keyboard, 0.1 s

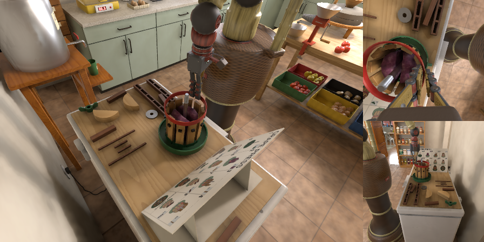R 88 466 587, 3 100 5, 57 -6 82, 7. Base. Camera 674, 4 73 68, 100 -6 0

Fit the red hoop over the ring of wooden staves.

> a1 f3 i2 l1 x6
